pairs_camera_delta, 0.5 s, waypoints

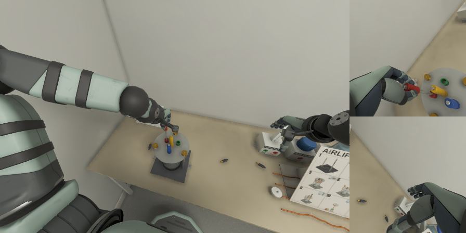R 349 69 423, 0 67 74, 27 -71 65, 81, tips 13 -10 103, 18 89 104, 3 90 105, -11 90 102. L -40 39 530, -1 69 73, -29 70 -66, 11, tips 12 -28 104, 20 -50 105, 5 -52 105, -8 -37 47. Base. Camera 717, 0 -68 -73

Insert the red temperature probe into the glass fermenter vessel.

R: position x=-1 y=+0 z=+0 rotation rx=-0.2 ry=+0.7 rz=-0.1 | L: position x=+0 y=+49 z=+53 rotation rx=-0.1 ry=-0.5 rz=-0.2 grip=-11 thumb thumb_x=+1 thumb_y=-12 thumb_z=-3 index index_x=-1 index_y=+7 index_z=-2 middle middle_x=+0 middle_y=+5 middle_z=-2 ring ring_x=+0 ring_y=+0 ring_z=+0 | base forward=+0 left=+0 turn_left=+0.0
